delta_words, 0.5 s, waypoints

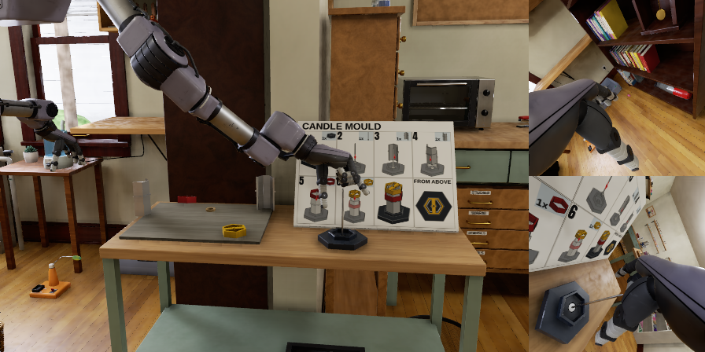R 188 324 1114, 30 88 -36, 93 -20 30, 70, tips 15 -11 123, 26 104 125, 5 44 74, -11 40 66, -27 38 59. L -676 348 1630, 0 100 0, -48 0 -88, 96, tips 15 12 123, 26 -105 124, 5 -106 125, -16 -106 122, -40 -102 103. Base. Camera 443, 0 24 97, 100 2 0

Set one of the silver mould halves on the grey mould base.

R left 21 up 45 away 12 tipaway 1 ccw 2 tipleft 2 close 32t500524501i498479501m500499500r500500500l500500500 L right 0 B500500500
